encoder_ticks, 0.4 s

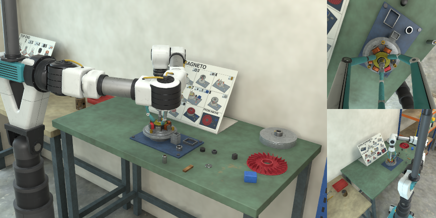R joints 85 82 -76 112 -89 96 37, 416 -381 90, 0 0 -100, -99 14 0, 42, tips 0 -26 199, 24 14 199, -24 14 199. Torso joints 314. Base. Camera -921 -1222 791, 79 49 -38, 53 -85 1
3020,2983,1183,3320,1031,3139,2473,42,0,-26,199,24,14,199,-24,14,199,314,0,0,2048

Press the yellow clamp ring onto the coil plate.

3015,2982,1180,3318,1028,3132,2471,27,0,-16,197,10,6,195,-11,6,196,314,0,0,2048
